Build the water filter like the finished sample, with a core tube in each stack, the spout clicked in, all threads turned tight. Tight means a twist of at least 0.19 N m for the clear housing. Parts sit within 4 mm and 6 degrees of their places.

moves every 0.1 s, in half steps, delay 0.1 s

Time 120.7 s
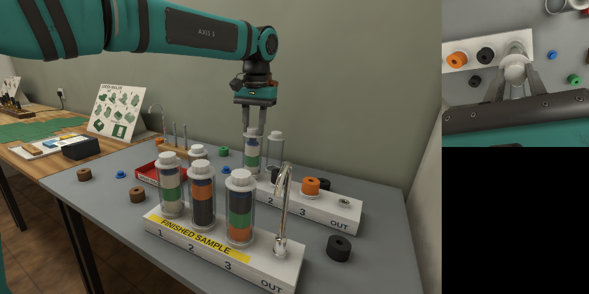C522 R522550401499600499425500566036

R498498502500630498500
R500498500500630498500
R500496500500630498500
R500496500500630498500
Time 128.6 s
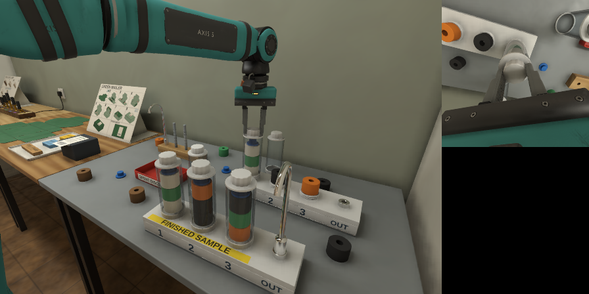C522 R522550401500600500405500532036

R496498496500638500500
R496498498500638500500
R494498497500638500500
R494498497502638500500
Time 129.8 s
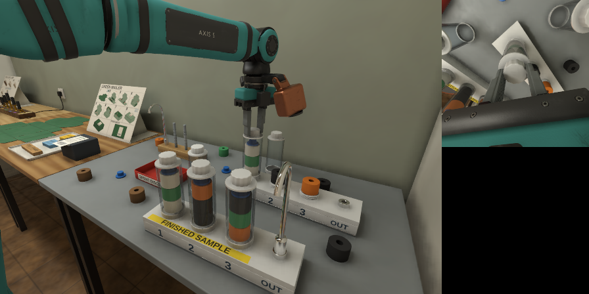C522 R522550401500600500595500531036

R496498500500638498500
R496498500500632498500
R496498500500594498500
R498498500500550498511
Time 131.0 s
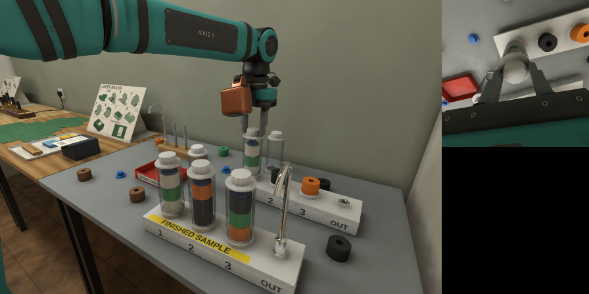C522 R522550401500600500580500440047

hold
R498498500500454500500
R498498500500408500500
R498498500500372500500
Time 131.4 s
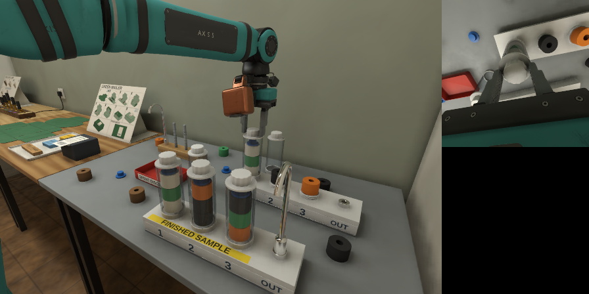C522 R522551401500600500591500459047

R498496498500364498500
R496496498500362498500
R496496498500362498500
R496498500500362500500
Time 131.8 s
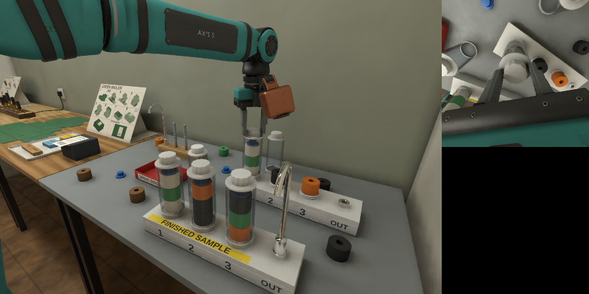C522 R522550401500600500592500540047

R498498500500362500500
R498498500500362500500
R498496498500362498500
R498496498500362498500
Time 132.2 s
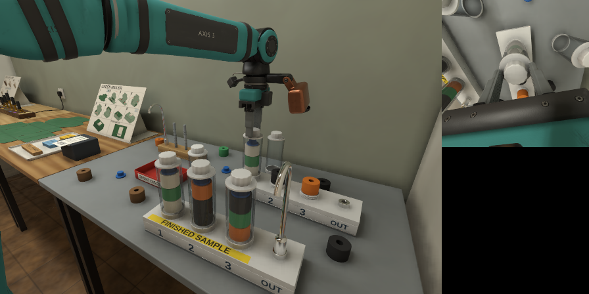C522 R522551401500600500532500595047

R496496498500362500500
R498498500500362500500
R498498500500362500500
R498498500502362500500
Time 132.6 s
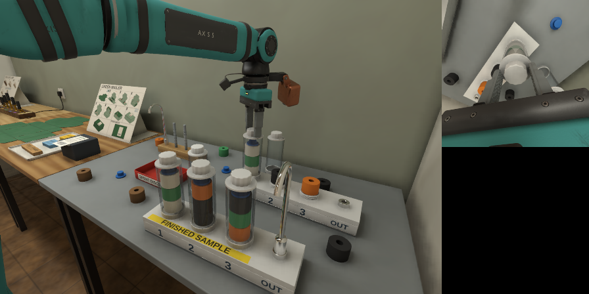C522 R522551401500600499451501587047

R496496498502362500500
R496496498500362500500
R498496498500362500500
R498498500500362500500
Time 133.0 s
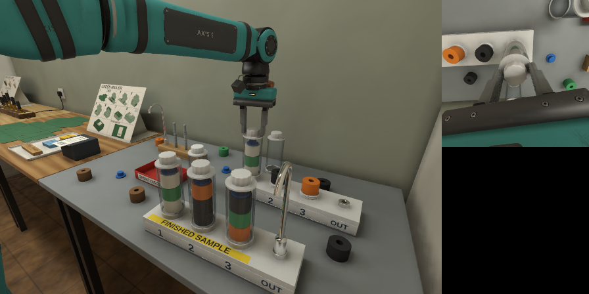C522 R522550401500600500403500522047

R498498500500364500500
R498498500500364500500
R498498500500362500500
R498498500500362500500
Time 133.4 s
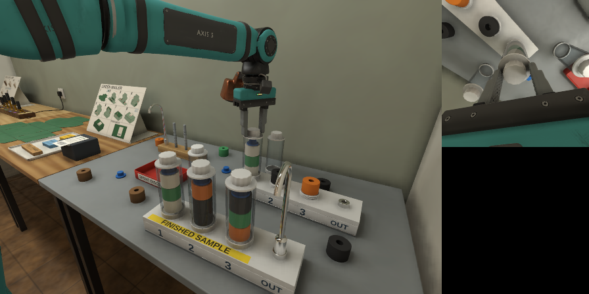C522 R522550401501600500418501443047

R498498500500362500500
R496496498498362500500
R496496498498362500500
R498496500498362500500
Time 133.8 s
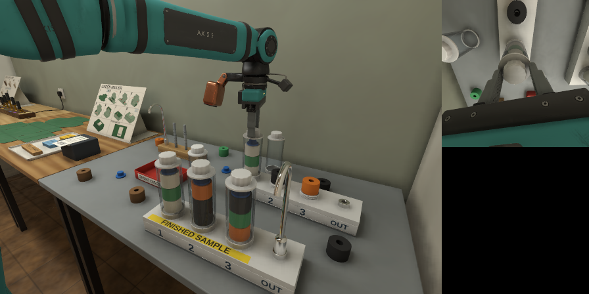C522 R522550401500600500487500401047

R498498500500370500500
R498498500500408500500
R496498498500450500460
R496496500498482500460
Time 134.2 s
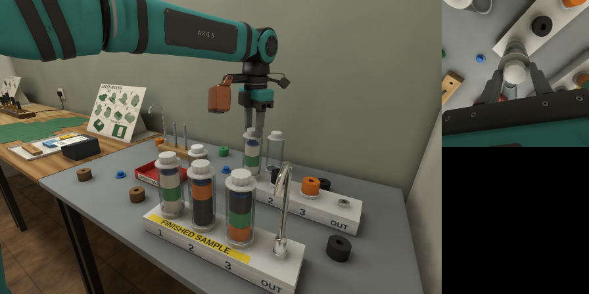C522 R522550401500600501547501411046

R498498500498494500460
R498498500500498500490
R498498498500500500490
R498498500500500500490
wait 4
R498498498500546500500
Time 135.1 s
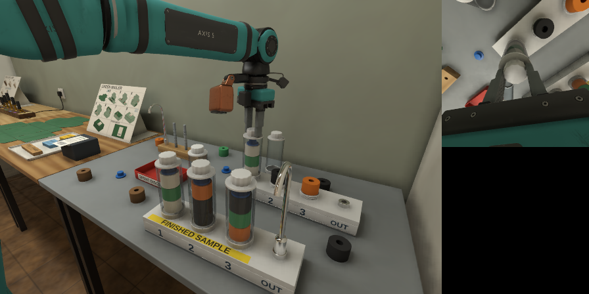C522 R522550401500600500549500413036

R498498498500592500500
R498498498500630500500
R498498498500638500500
R498498498500638500500
